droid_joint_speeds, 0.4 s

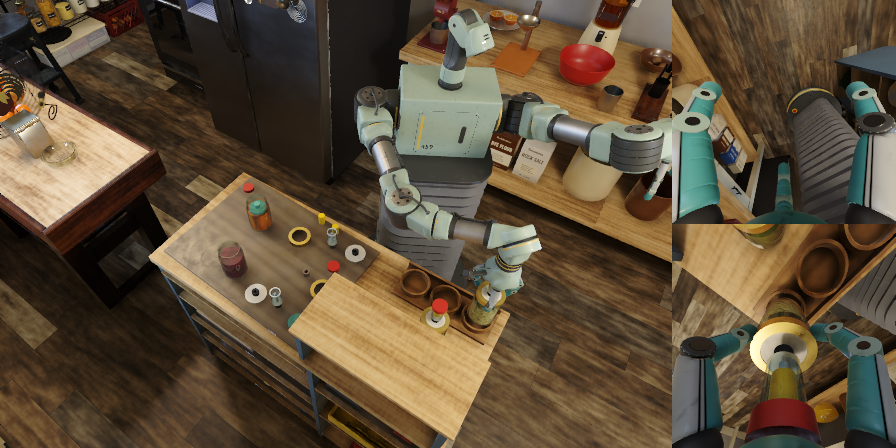R joints 85 -11 -76 61 121 -124 -48, 520 131 166, 0 0 -100, -95 32 0, 67, tips 0 -42 146, 36 20 146, -36 21 146. L joints 116 20 77 114 -82 -101 60, 164 587 281, 0 0 -100, 96 -27 0, 142, tips 0 82 147, 71 -41 147, -71 -41 147. Torso joints 383. Base. Camera 1137 -217 1221, -61 -6 -79, -8 100 -1

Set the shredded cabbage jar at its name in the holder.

[-0.05, 0.02, -0.01, 0.03, -0.05, 0.03, -0.01, 0.63, 0.000, 0.000, 0.000, 0.000, 0.000, 0.000, 0.000, 0.000, 0.000, 0.00, 0.00, 0.00, 0.00, 0.00, 0.00, 0.00, 0.00, 0.000, 0.000, 0.000, 0.000, 0.000, 0.000, 0.000, 0.000, 0.000, 0.000, 0.000, 0.000, 0.000]
